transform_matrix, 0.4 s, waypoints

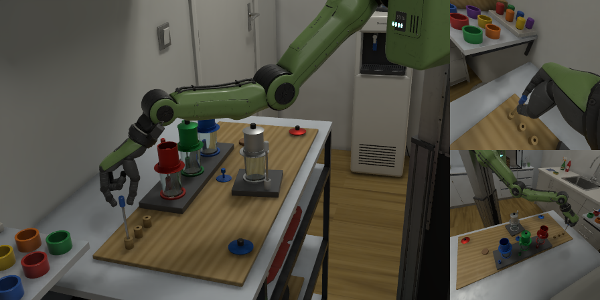R 728 -211 137, 8 19 -98, 91 -41 -1, 9, tips 15 30 124, 15 65 125, 6 43 74, -10 40 66. Base. Camera 959 793 709, -40 -81 -42, -88 47 -6
matrix: 0.398 0.914 0.078 0.728 0.894 -0.405 0.190 -0.211 0.205 -0.006 -0.979 0.137; gripper: 0.009; thumb: 0.015 0.030 0.124; index: 0.015 0.065 0.125; middle: 0.006 0.043 0.074; ring: -0.010 0.040 0.066
base: 0.000 0.000 0.000

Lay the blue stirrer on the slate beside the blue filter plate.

matrix: 0.399 0.914 0.078 0.728 0.894 -0.406 0.188 -0.211 0.203 -0.005 -0.979 0.137; gripper: 0.000; thumb: 0.015 0.038 0.124; index: 0.016 0.056 0.126; ring: -0.010 0.040 0.065
